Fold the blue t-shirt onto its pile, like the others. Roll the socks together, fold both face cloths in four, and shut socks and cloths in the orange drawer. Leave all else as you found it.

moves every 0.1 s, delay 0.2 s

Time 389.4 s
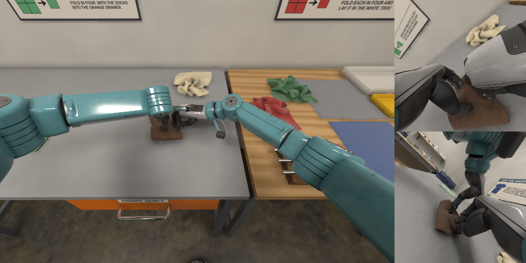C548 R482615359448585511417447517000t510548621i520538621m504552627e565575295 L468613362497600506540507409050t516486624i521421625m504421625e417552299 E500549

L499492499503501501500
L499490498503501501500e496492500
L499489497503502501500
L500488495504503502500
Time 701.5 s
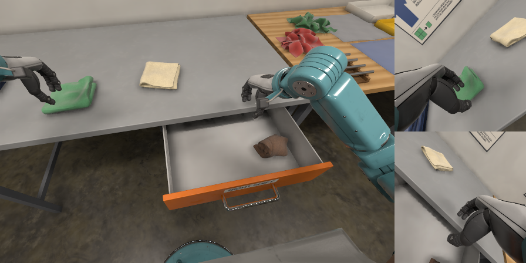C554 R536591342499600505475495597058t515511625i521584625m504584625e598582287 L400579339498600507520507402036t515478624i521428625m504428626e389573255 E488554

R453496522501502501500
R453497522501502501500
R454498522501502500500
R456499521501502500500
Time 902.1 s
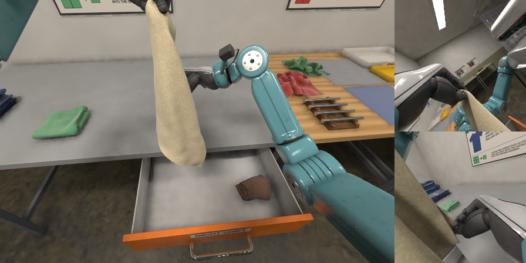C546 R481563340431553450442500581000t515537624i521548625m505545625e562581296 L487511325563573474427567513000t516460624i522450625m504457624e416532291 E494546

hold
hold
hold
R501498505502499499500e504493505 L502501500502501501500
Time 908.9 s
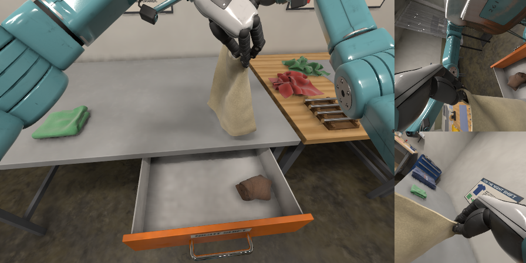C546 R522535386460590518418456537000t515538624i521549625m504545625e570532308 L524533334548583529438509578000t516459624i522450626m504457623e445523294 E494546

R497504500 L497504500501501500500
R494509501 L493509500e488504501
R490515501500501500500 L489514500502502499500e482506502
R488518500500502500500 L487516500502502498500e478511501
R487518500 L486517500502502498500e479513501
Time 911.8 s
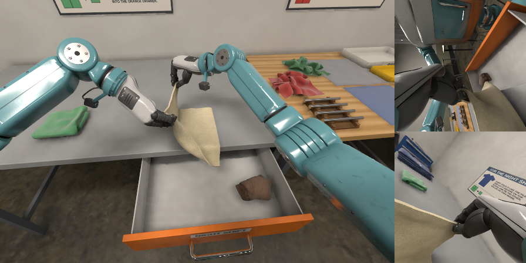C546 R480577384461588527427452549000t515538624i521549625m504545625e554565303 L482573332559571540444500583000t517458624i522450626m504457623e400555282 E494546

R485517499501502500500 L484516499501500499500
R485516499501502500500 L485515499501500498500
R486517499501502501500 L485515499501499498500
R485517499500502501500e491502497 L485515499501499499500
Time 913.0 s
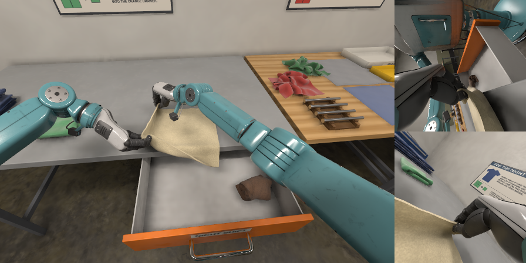C546 R461598383461586532433449554000t515538624i521549625m504545625e542568300 L462593331562565544441500581000t517458624i522450626m504457623e389565269 E494546

Re499499500
R500500500
hold
hold
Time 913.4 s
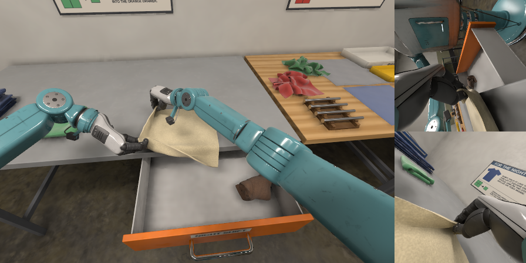C546 R460601383461586533434449555000t515538624i521549625m504545625e540567300 L460595331562564545441500581000t517458624i522450626m504457623e388566267 E494546

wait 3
R499500500t505536481i497477487m501490493 L500500499t504467481i496525487m501507495
R498500500t503518491i499493496m500504498 L499501498t501484492i499506497m500494500
R498500500t501492499i500516501m500524502 Lt499511500i500487500m500476502
R498500500t500478500i500528501m500526502e500496502 L499501498t498525501i500474501m500472503
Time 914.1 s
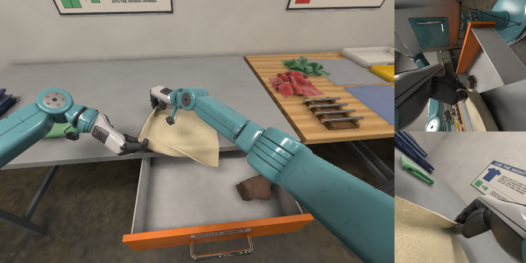C546 R459601383461586533434449555000t515538624i521549625m504546625e539567299 L460595330562564545441500581000t517458624i522449626m504456623e388566267 E494546

R498500500t501475501i499525499m500527500e500494502 L499501498t498528501i499478499m500475502
R499500501t500483501i500516499m500514499e499495502 L498501498t499518501i498484499m500484500
R498501500t500494500i500504499m500505499e498497501 L498501498t500506500i499495499m500493500
R498501500e498497501 L499502498
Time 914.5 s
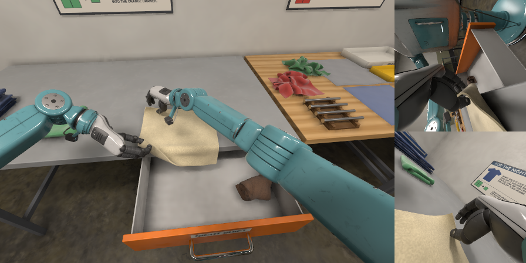C546 R459601383461586533434449555035t515522624i521573626m504572626e539566300 L460596330562564545441500581034t515478624i522428627m504430626e388566266 E494546

R498500500t500501500e498497501 L499501498i500501500
R498500500e498497501 L499501498
R498501500e498497500 L499501498
R498500500e498497500 L499501498
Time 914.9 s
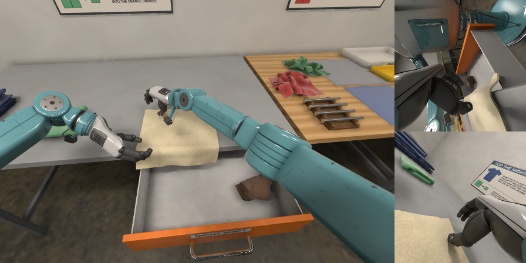C546 R458601383461586533434449555046t515516624i521577625m504577625e538564300 L459596329562564545441500581046t515484624i521423626m504423625e387566265 E494546

R498500500e498497500 L499501498
R498499500e498497500 L498501498
R498497500e500496502 L496498497499499500500
R499493500499501499500e503493504 L493494494499498500500
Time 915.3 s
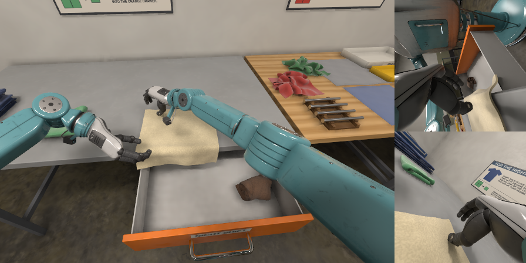C546 R457601383461586533434449555045t516517624i521577625m504577625e537563301 L459597328562564545441500581046t515484624i521423626m504423625e386566265 E494546

R500489499e506490505 L489490492498497500500
R500485499498502498500e507488506 L487487491498497500500
R500486498498502498500e506489505 L488487491497497500500
R500487498498502498500e505491504 L489488492497496500500
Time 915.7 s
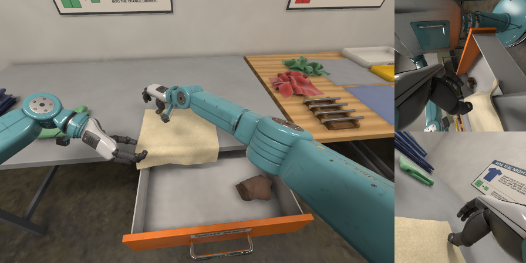C546 R457598383462587533434450556045t516517624i521577625m504577625e539559302 L455594325560565546438501579046t515484624i521423626m504423625e382564261 E494546

R501487497499502499500e509492505 L491488494495492500500
R503488495499503499500 L492488495493488500500
R506489493499503499500 L493487495492486500500
R509489491499503500500 L494487496491485500500
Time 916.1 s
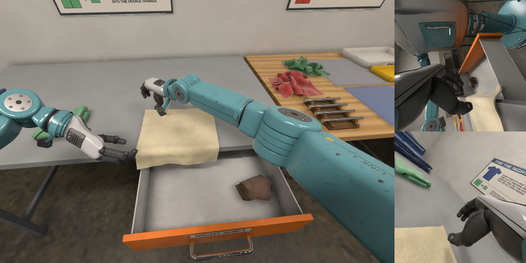C546 R457593382465588532435453559045t516517624i521577625m504577625e542556304 L451590322557568547433505574046t515484624i521423626m504423625e379562257 E494546

R511490488499504500500 L495488496491485500500
R514490487499504500500 L495488497492485500500
R515490486500504500500 L495489497492485500500
R516492485500503500500 L496490497491485500500
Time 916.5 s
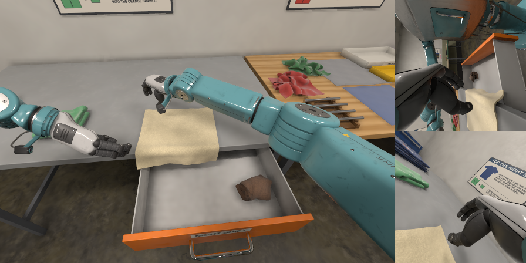C546 R461588378468589533438454564045t516517624i521577625m504577625e553557306 L447584320545575549417514554046t515484624i521423626m504423625e374557250 E494546

R516495485500503499500 L498493498491485500500
R516496485499504499500 L499495499491485499500e495490493
R516497485499504500500 L499497500492485498500e495491492
R516499485500504500500 L500499500493485497500
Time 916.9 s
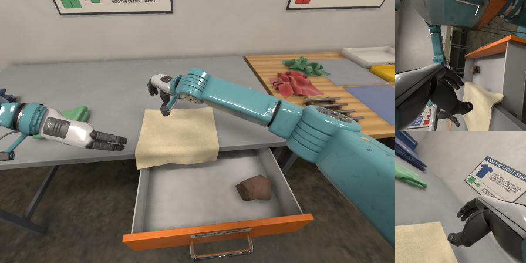C546 R467585372470589535441454566045t516517624i521577625m504577625e560559306 L446580320535580549408519535046t515484624i521423626m504423625e372554247 E494546

R516501485501504500500e520505497 L501500500494485495500
R517501484501504501500 L501501500494484494500
R518501483500504501500 L501501500495484494500
R519501482500504500500 L501500501495485495500
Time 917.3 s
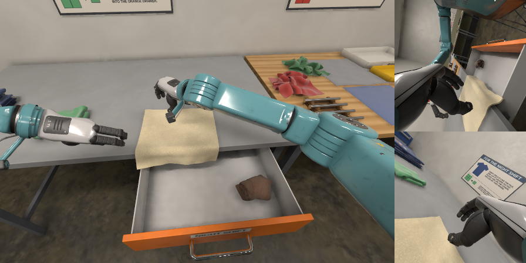C546 R475584365472588537446453570045t516517624i521577625m504577625e571562304 L445580319527584547404527508046t515484624i521423626m504423625e370551243 E494546

R519501482501504500500 L501501501494485495500
R519501482501504500500 L501502501494484495500
R520501482500504500500 L501502501494484494500
R520501481500504500500 L501502501494484494500
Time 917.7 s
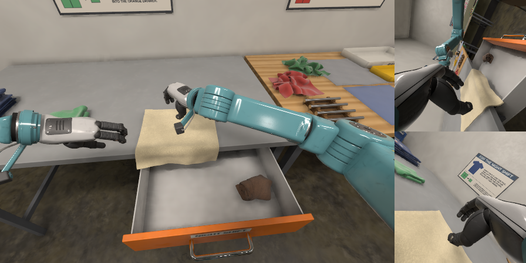C546 R482584359473588539450452572045t516517624i521577625m504577625e577565302 L446580320524586545407533487046t515484624i521423626m504423625e369550240 E494546

R520502482501504501500 L501502501494484494500
R520501483501504501500 L502502501495484494500
R520501483501504500500e517502491 L502502501495484495500
R519502483500504500500e516501492 L502503500494484495500
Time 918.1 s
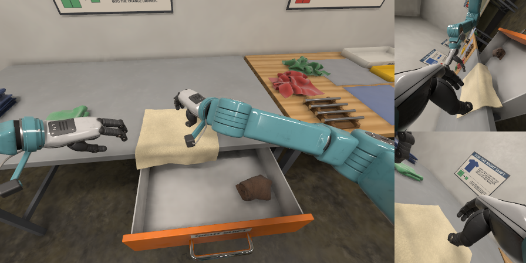C546 R492585350475587542456450575045t516517624i521577625m504577625e587569297 L446581320520588543417539460046t515484624i521423626m504423625e368548238 E494546

R518502483500504500500e515503491 L502504500496484494500
R518503484501504500500e513504491 L503505500499484494500
R518503485501505500500 L504505500501484494500
R518504485500505500500 L504505500501483494500
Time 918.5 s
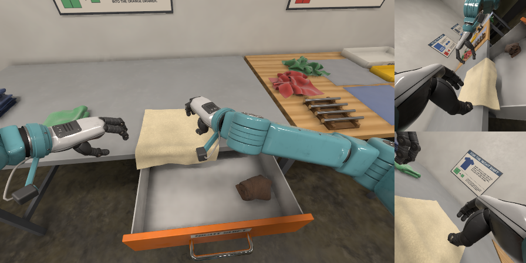C546 R500585343477586545460450577045t516517624i521577625m504577625e594570293 L447583320518589542432542439046t515484624i521423626m504423625e368551237 E494546

R517504485500504500500 L505506500501483494500
R517505485501504500500 L506507500501483494500e507518507
R517506486501504500500 L506508501501483494500
R518507486501505500500 L507509501501483494500
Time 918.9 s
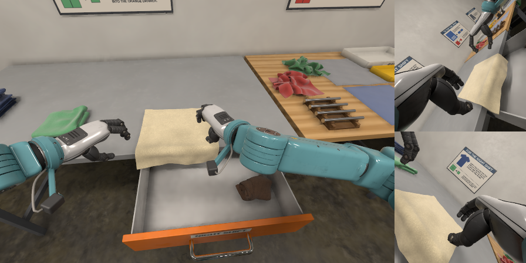C546 R508587336479586547466449579045t516517624i521577625m504577625e599572288 L449585320515587547453547426046t515484624i521423626m504423625e370558239 E494546

R517507486500505500500 L507510500501483494500
R516507487500504500500 L507509501501484495500
R513506490501503500500 L506507501501487496500
R509504492501502500500 L505506500501491497500
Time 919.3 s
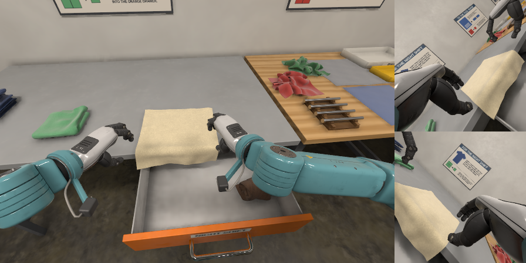C546 R515590331482585549471448580045t516517624i521577625m504577625e605574283 L451589321510586551477552418046t515484624i521423626m504423625e376570243 E494546

R505502496 L502503500500495499500
hold
hold
hold
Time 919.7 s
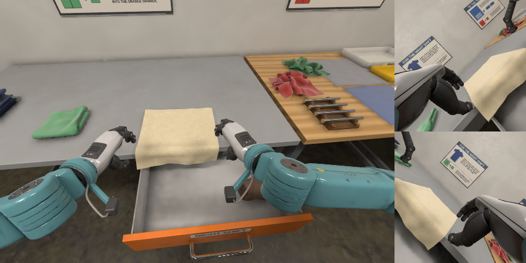C546 R519591328483585551473447580045t516517624i521577625m504577625e607575281 L453591321507585552488553416046t515484624i521423626m504423625e380575245 E494546

R500501500 L500501500
Re500496500 Le500497498
R500501500e500492497 L500501500e500493496
R500500500e500490494 Le501490493
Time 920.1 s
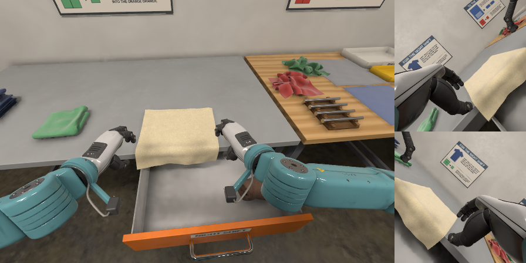C546 R519592328483585550473447580045t516517624i521577625m504577625e607574281 L453592321507585552488553416046t515484624i521423626m504423625e380575245 E494546

Re500489491 Le502489492
Re500487490 Le503488491
Re499485490 Le504486490
Re499485490 Le504486490
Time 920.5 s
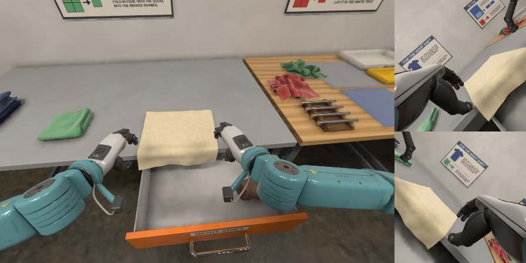C546 R519598331484585551473447580045t516517624i521577625m504577625e607576281 L452598324507585552488553416046t515484624i521423626m504423625e380576245 E494546

Re499485490 Le504486491
Re498486491 Le504487492
R500500500e498487493 L500500500e504488493
Re498490494 Le503490495
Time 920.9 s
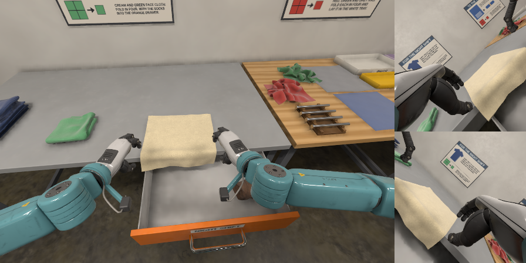C546 R518607335484585551473447580045t516517624i521577625m504577625e606578280 L452607328507585552488553416046t515484624i521423626m504423625e382579245 E494546

R500499500e499492496 L500499500e502492496
Re499495498 Le501495497
hold
hold
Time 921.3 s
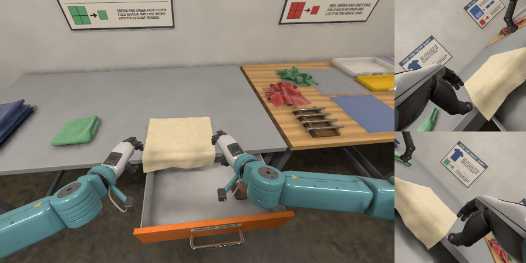C546 R518612337483585550473447580045t516517624i521577625m504577625e605579280 L452611330507585552488553416046t515484624i521423626m504423625e382581245 E494546

R500500501499501500500 L500500501t500499500i500501500m500501500
R499502506497501499500t500504500i500496500m500495500 L501502506497499500500m500502500
R496505513494501498500 L501506513493498500500t501490499i500507499m500504499
R494509519490501497500t499500500i500499500m500499500 L502510520490498501500t500498500i500503500m500502500
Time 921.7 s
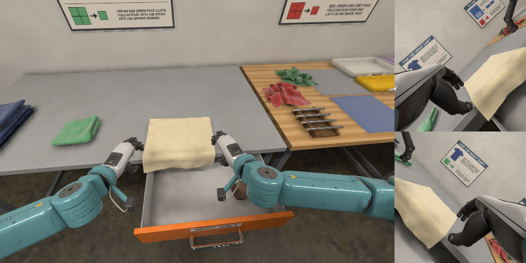C546 R518612337484586549474449582044t516518624i521576625m504576625e604579281 L452612331507586551489551415044t515483624i521424626m504424625e383581247 E494546

R493512522487501496500t500508499i500496500m500499500 L502512524487497502500t500494499i500504499m500503499
R493512521486502496500t500501500i500499500 L503512524486497502500t501484497i500511498m500507499
R494512519486502496500t500505500i500497500m500498500 L504512523486497501500t500498500i500502500m500501500
R494511516486501496500t501512498i500492499m500495499 L504512522486498501500t499505501i500496501
